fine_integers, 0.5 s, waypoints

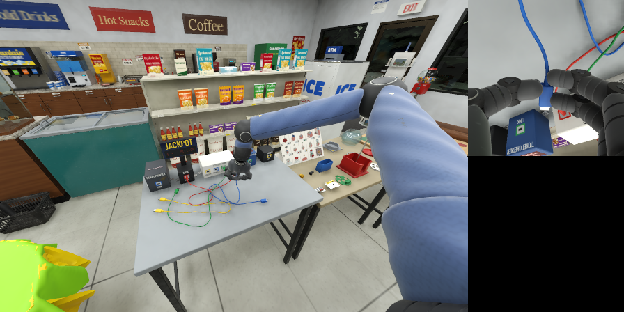R 790 -205 95, 39 -2 -92, 39 91 15, 6, tips 0 -16 159, 15 10 161, -15 16 160. Base. Head -14 33. Camera 143 -28 686, 81 -20 -55, -24 -97 0
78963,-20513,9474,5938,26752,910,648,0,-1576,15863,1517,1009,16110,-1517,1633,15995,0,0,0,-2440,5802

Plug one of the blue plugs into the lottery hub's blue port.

83886,-12607,7752,-354,30456,-416,0,0,880,14115,1517,-1194,14647,-1517,-564,14683,-2,-3,2,-2437,5802
